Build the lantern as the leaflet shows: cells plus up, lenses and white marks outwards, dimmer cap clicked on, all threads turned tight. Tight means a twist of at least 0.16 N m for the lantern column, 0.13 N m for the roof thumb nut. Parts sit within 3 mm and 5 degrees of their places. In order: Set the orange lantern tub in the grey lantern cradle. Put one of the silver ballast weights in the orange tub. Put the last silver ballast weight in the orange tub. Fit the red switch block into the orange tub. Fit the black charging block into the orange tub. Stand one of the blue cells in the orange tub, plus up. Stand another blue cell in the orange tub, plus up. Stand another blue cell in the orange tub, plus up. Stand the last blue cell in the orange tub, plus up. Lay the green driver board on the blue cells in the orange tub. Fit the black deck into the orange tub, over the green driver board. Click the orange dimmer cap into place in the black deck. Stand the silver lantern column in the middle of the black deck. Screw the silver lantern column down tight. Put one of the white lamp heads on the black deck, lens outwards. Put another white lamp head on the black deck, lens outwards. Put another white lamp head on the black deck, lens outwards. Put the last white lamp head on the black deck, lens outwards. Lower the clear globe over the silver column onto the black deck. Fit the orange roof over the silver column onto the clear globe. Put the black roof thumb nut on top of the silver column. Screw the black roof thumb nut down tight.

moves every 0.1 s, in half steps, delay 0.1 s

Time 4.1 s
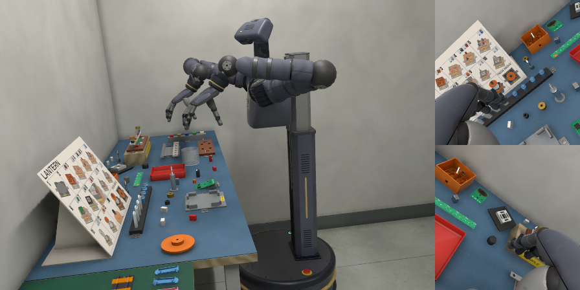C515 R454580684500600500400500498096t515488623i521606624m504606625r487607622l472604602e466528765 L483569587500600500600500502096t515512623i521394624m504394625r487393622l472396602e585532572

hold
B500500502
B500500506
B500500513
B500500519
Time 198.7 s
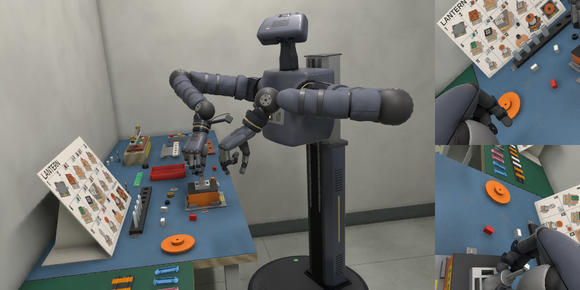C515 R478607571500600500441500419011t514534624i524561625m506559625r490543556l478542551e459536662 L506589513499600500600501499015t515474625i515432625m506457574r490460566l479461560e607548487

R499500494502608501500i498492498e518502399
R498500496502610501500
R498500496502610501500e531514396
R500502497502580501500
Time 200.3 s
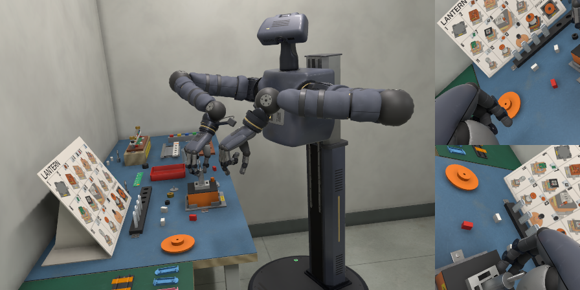C515 R478607571499600500432500427021t514529624i524565625m506564625r490543556l478542551e460536656 L506589513499600500600501499015t515474625i515432625m506457574r490460566l479461560e607548487

R499500502498414499500r500498506l500498505e500482554
R497498500498426499500m501501501
R498498499501432498500l500500503
R498498499501436498500r500500502
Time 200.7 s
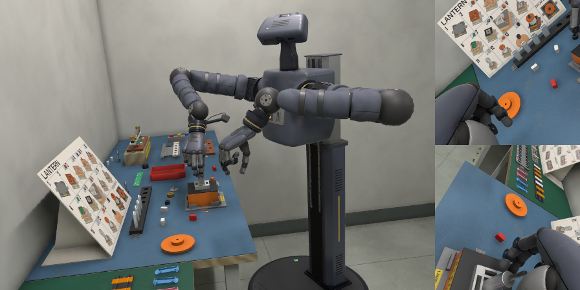C515 R478607571499600501494501400028t514525624i524568625m506568625r490541562l478539557e459534669 L506589513499600500600501499015t515474625i515432625m506457574r490460566l479461560e607548487

R498500499498438499500r500500502l501500502e491542511
R497500500498436499500t501500500r500500502e488568505
R497500500500430500500r500500502l501500502
R497500500500424500500
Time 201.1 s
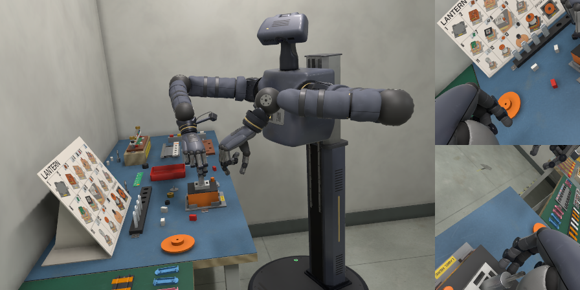C515 R477607571499600500541500409028t515525624i524568625m507568626r490541565l479539559e457545669 L506589513499600500600501499015t515474625i515432625m506457574r490460566l479461560e607547487

R500502500500416500500r500499501l500500501
R501502498502408501500
R501500498502402501500e510526415
R500500497502400501500
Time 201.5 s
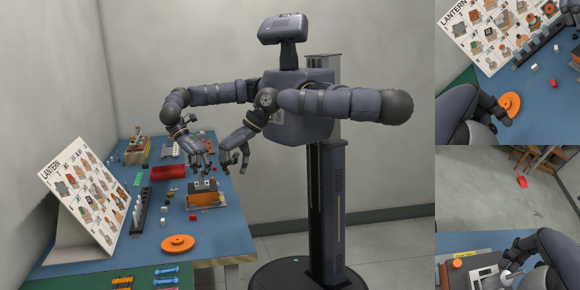C515 R477607571499600500589501454028t515525624i524568625m507568626r490540566l479539560e458555657 L506589513499600500600501499015t515474625i515432625m506457574r490460566l479461560e607547487

R500500497502400501500e523502405
R501500498502400501500
R500498500502418501500
R500498500502458501500
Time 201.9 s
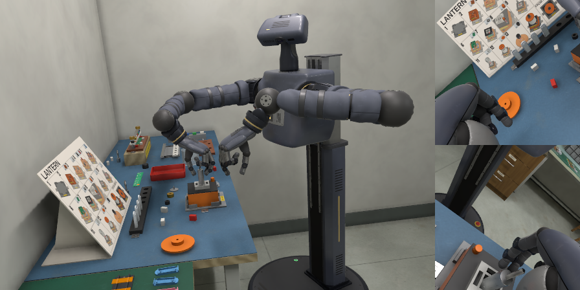C515 R477607570500600499598500522028t515525624i524568625m507568626r490540566l479539560e463556638 L506589513499600500600501499015t515474625i515432625m506457574r490460566l479461560e607548487

hold
hold
R499500502502500501500
hold
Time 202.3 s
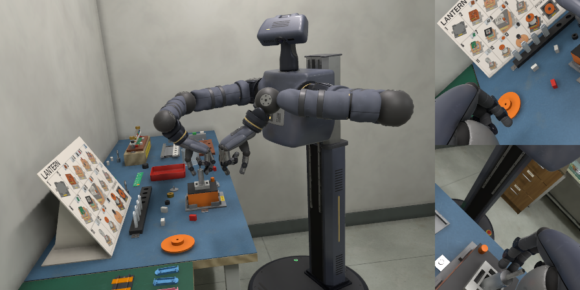C515 R477607570500600500596500526028t515525624i524568625m507568626r490540566l479539560e464556637 L506589513499600500600501499015t515474625i515432625m506457574r490460566l479461560e607548487

hold
R500500500t500507500i500492500m500494500
Rt500511500i500489500
Ri500494500m500494500
